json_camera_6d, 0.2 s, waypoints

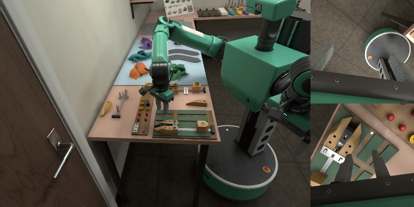R 34 28 871, 7 78 63, -65 -44 62, 38. L 353 101 527, 7 77 63, -37 -56 74, 110. Base. Camera 1492, -7 -78 -63
{"right": {"position": [0.034, 0.028, 0.871], "rotation": [-0.752, 0.453, -0.478, -0.655, -0.438, 0.616], "gripper": 0.038}, "left": {"position": [0.353, 0.101, 0.527], "rotation": [-0.925, 0.287, -0.248, -0.372, -0.564, 0.737], "gripper": 0.110}, "base": [0.000, 0.000, 0.000]}

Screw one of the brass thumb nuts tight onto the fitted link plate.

{"right": {"position": [-0.012, 0.003, 0.908], "rotation": [-0.150, 0.630, -0.762, -0.986, -0.044, 0.158], "gripper": 0.038}, "left": {"position": [0.354, 0.101, 0.526], "rotation": [-0.925, 0.286, -0.249, -0.372, -0.563, 0.738], "gripper": 0.110}, "base": [0.001, 0.000, 0.000]}
